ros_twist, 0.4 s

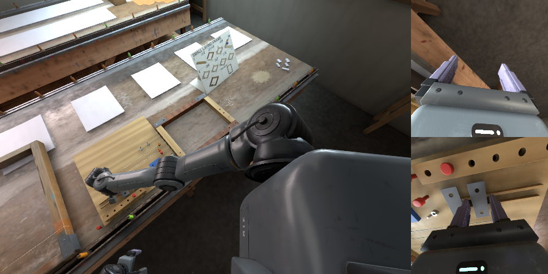R 626 -179 813, 0 0 -100, 68 74 0, 45. L 463 128 783, 0 0 -100, 0 100 0, 94. Base. Head -83 60. Camera 168 -66 1654, 6 -49 -87, -99 -12 0

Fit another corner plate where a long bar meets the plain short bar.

right_twist: {linear: {x: 0.001, y: -0.001, z: -0.001}, angular: {x: 0.00, y: 0.00, z: 0.00}}
right_gripper: {position: 0.020}
left_twist: {linear: {x: 0.000, y: 0.000, z: 0.000}, angular: {x: 0.00, y: 0.00, z: 0.00}}
left_gripper: {position: 0.094}
cmd_vel: {linear: {x: 0.000, y: 0.000}, angular: {z: 0.000}}
head: {pan: 0.00, tilt: 0.00}
